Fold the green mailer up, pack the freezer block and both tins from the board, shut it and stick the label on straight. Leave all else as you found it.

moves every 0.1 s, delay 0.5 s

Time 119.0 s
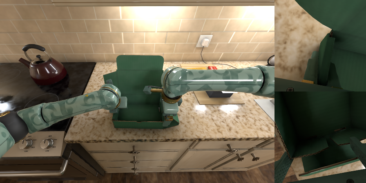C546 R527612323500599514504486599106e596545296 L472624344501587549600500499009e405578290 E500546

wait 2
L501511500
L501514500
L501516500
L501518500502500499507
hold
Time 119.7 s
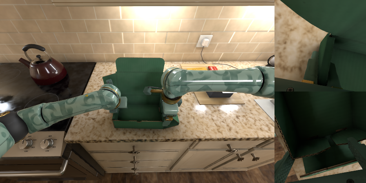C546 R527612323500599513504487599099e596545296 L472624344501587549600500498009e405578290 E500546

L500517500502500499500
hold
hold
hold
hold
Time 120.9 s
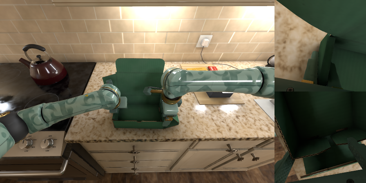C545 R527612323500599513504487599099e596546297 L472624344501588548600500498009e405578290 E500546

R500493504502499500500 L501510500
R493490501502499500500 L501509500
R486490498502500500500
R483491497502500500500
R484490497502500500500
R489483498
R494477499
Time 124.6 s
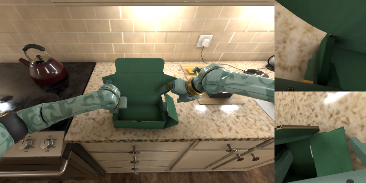C546 R533605339456581538587549498108e617551278 L472624343502588547600499498009e405578289 E500546

R488500501500500493500 L501509501
R491499501500500491490
R492500501500500491490
R492500501500500491490
R492500501500500492490
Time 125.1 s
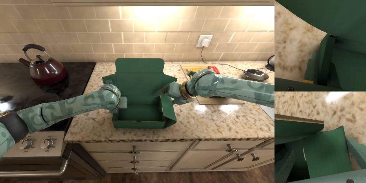C546 R527607340460583539590544498079e612553282 L472624344502588547600499498009e405578289 E500546

R492500501500500495490
R494500501
hold
R498500501500500501500
hold
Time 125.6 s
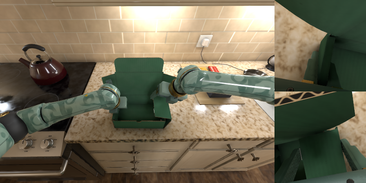C546 R523607340475589539596528498074e604549290 L472624344502588547600499498009e404578289 E500546

hold
hold
hold
R497500501
R497499501500500503510
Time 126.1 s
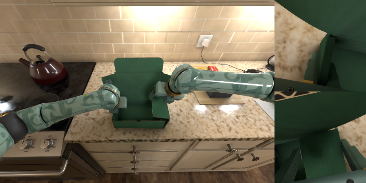C546 R522607340477589538597526498074e602549292 L472624344502588547600499498009e404578289 E500546

R497497501500500507508
R498496501500500512510
R501496501500500514500
R501496500500500514500
R502497500500500511500
R504498501500499507491
R505500501500500504500
R504500501500500503485
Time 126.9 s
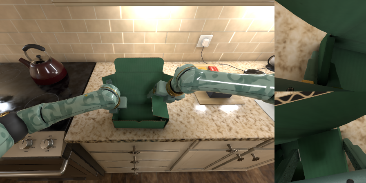C546 R522606340466586539593537498085e607551288 L472624344502588547600499498009e405578289 E500546

R501502501500500498500
R498503501500500492490
R495504501500500489490
R495505501500500488490
R495504501499500489490
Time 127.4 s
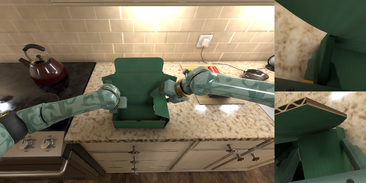C546 R524605340454580539586551498078e612553282 L472624344502588547600499498009e404578289 E500546

R495503501499500490500
R497502501500500494500
hold
R499500501
hold
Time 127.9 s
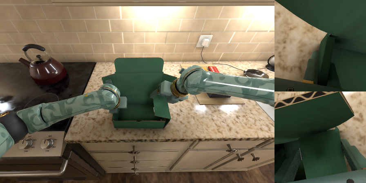C546 R523607340471587539595533498074e605551289 L472624344502588547600499498009e404578289 E500546

hold
hold
hold
R496499501
R492497501500501500510
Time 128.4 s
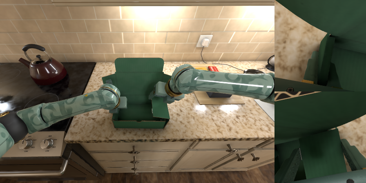C546 R522607340476589538596527498074e602550291 L472624344502588547600499498009e404578289 E500546

R490496501
R490496501500501502529
R492496501500500505500
R493497501500500507500
R494497501500500508500
R494497501500500508500
R497498501
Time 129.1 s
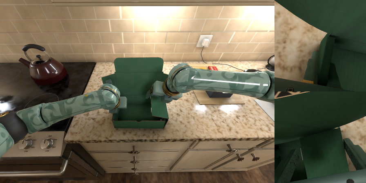C546 R519606340476589539596527497098e600549293 L472624344502588547600499498009e405578289 E500546

hold
hold
R499498500500499508500
R501496500500499516500
R502495500500500518500
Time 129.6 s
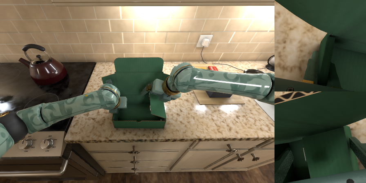C546 R516604340466586539592538497106e602551291 L472624344502588547600499498009e404578289 E500546

R503495500500500517503
R505500500500500510500
R508506500500500504477
R510509500
R510509500499500499460
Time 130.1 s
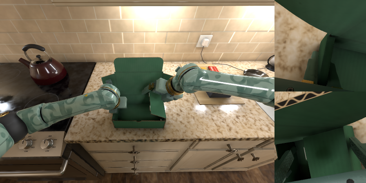C546 R517602340451578539584554498106e608554286 L471624344501588547600499498009e404578289 E500546

R505507501499500493474
R499505501499500487493
R497505501500500484500
R497504501500500484497
R497504501499500484500
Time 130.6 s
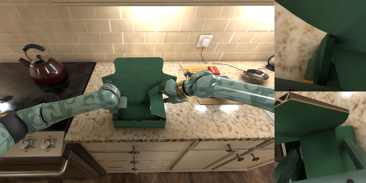C546 R522604340445573540579561498071e613557280 L472624344502588547600499498009e404578289 E500546

R497503502499500485500
R498502502500500491500
hold
hold
R499500501500500500497
